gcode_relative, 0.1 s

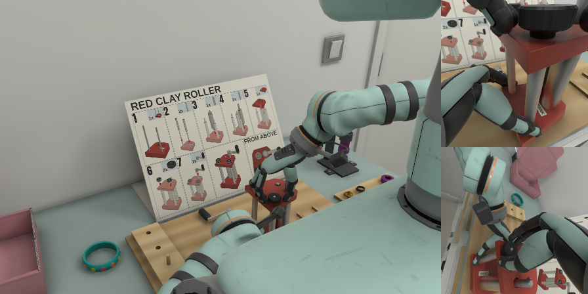R 396 -175 158, -1 -2 -100, 54 84 -2, 30, tips 13 18 104, 17 61 105, 3 61 106. L 435 -176 36, -1 -68 -74, -100 -1 2, 76, tips 15 5 104, 20 -81 107, 6 -84 107. Base. Camera -91 240 614, 76 -45 -48, -51 -86 0

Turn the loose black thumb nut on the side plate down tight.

T1 G91 G1 X0.7 Y0.0 Z0.0 A0.2 B0.0 C10.6 S19.8
T1 M100 (index) 0.0 -1.6 0.3
T2 G91 G1 X0.0 Y0.0 Z0.0 A0.0 B0.0 C0.0 S60.7
